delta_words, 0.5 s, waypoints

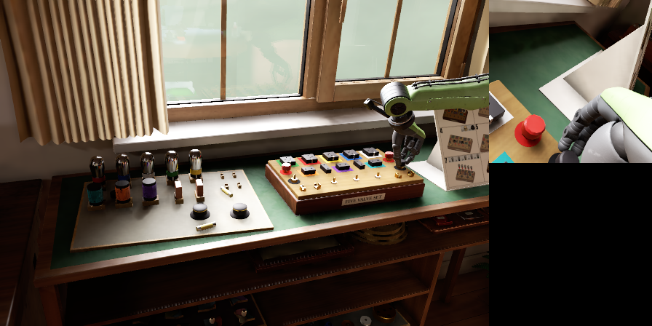R 467 489 1091, -3 100 -1, 84 3 54, 20, tips 7 29 123, 25 62 125, 7 67 126, -10 43 55. Base. Camera 569, 1 43 91, 100 -3 0

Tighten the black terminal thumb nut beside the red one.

R left 10 up 43 away 10 tipnear 5 cw 1 tipright 3 open 5t504497500i499504500m500501500r500498504 B500500500
